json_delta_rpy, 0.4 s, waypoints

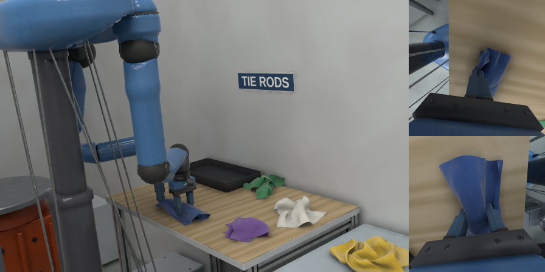R 315 -6 883, 1 0 -100, -100 3 -1, 44. L 283 111 919, 0 0 -100, 100 -2 0, 2. Base. Camera -632 -1452 1544, 58 78 -22, 79 -61 -9

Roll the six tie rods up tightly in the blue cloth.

{"right": {"position": {"x": -0.3, "y": 0.5, "z": -6.2}, "rotation": {"roll": -0.1, "pitch": 0.1, "yaw": -0.1}}, "left": {"grip": 0.03}}
